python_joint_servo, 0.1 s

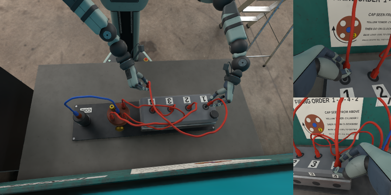R joints 124 4 41 98 13 24 35, 593 81 196, 19 75 -63, 97 -26 -1, 4, tips 11 27 105, 13 49 106, 5 38 52, -9 36 46. L joints 105 52 49 56 3 -33 -17, 681 366 183, 20 -74 -65, -96 -27 1, 3, tips 12 -29 105, 14 -51 106, 6 -37 52, -9 -36 47. Torso joints 712. Base. Camera 896 5 829, -37 10 -92, 9 99 7
right.servo_j([2.165, 0.074, 0.718, 1.704, 0.221, 0.427, 0.618])
right.gripper.move(0.004)
right.move_thumb(0.011, 0.027, 0.105)
right.move_index(0.013, 0.049, 0.106)
right.move_middle(0.005, 0.038, 0.052)
right.move_ring(-0.009, 0.036, 0.046)
left.servo_j([1.828, 0.907, 0.848, 0.979, 0.049, -0.571, -0.294])
left.gripper.move(0.003)
left.move_thumb(0.012, -0.029, 0.105)
left.move_index(0.014, -0.051, 0.106)
left.move_middle(0.006, -0.037, 0.052)
left.move_ring(-0.009, -0.036, 0.047)
torso.move(0.712)
base.move(0.000, 0.000, 0.000)

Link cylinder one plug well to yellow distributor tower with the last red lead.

right.gripper.move(0.000)
right.move_thumb(0.014, 0.044, 0.099)
right.move_index(0.017, 0.031, 0.098)
right.move_ring(-0.009, 0.036, 0.047)
left.servo_j([1.816, 0.906, 0.851, 0.977, 0.040, -0.567, -0.294])
left.gripper.move(0.000)
left.move_thumb(0.014, -0.046, 0.098)
left.move_index(0.016, -0.034, 0.099)
base.move(0.000, 0.000, -0.001)
